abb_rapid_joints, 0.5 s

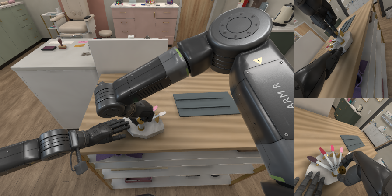R joints 115 2 -115 105 91 -96 155, 401 -26 91, 0 0 -100, 52 -86 1, 23, tips 16 27 124, 24 64 126, 7 66 126, -10 43 56, -22 42 51. L joints 61 62 -84 130 -136 38 -154, 367 108 -4, 12 -15 -98, -58 79 -20, 30, tips 56 -104 75, 27 -144 97, 4 -154 102, -17 -145 97, -40 -122 87. Torso joints 284. Camera 97 -10 518, 71 -10 -70, -13 -99 1
T_ROB_R: MoveAbsJ [114.8,2.0,-114.8,104.6,91.1,-96.4,155.4], vmax, fine, tool0;
T_ROB_R: g_MoveTo 22.7;
T_ROB_R: Set_thumb [15.7,27.4,124.3];
T_ROB_R: Set_index [24.4,64.4,126.0];
T_ROB_R: Set_middle [6.6,65.8,125.9];
T_ROB_R: Set_ring [-10.2,42.8,56.1];
T_ROB_R: Set_little [-21.8,41.5,50.6];
T_ROB_L: MoveAbsJ [60.5,61.6,-83.7,130.2,-135.9,37.5,-153.8], vmax, fine, tool0;
T_ROB_L: g_MoveTo 30.0;
T_ROB_L: Set_thumb [55.7,-103.6,74.8];
T_ROB_L: Set_index [26.8,-143.7,96.8];
T_ROB_L: Set_middle [4.5,-153.6,101.7];
T_ROB_L: Set_ring [-17.5,-144.9,97.3];
T_ROB_L: Set_little [-39.6,-121.7,87.0];
Set_torso [284.4];

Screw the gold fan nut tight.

T_ROB_R: MoveAbsJ [119.1,15.3,-118.8,123.5,64.7,-74.2,120.2], vmax, fine, tool0;
T_ROB_R: g_MoveTo 33.8;
T_ROB_R: Set_thumb [14.7,22.1,124.3];
T_ROB_R: Set_index [23.6,72.1,125.2];
T_ROB_R: Set_middle [6.6,71.8,125.0];
T_ROB_R: Set_ring [-10.2,39.9,59.1];
T_ROB_R: Set_little [-21.8,40.5,53.5];
T_ROB_L: MoveAbsJ [61.4,60.6,-84.6,129.4,-134.1,40.1,-154.3], vmax, fine, tool0;
T_ROB_L: g_MoveTo 14.8;
T_ROB_L: Set_thumb [55.7,-104.1,75.0];
T_ROB_L: Set_index [26.8,-143.6,97.2];
T_ROB_L: Set_middle [4.7,-134.5,118.7];
T_ROB_L: Set_ring [-17.5,-145.0,97.8];
T_ROB_L: Set_little [-40.5,-123.4,84.4];
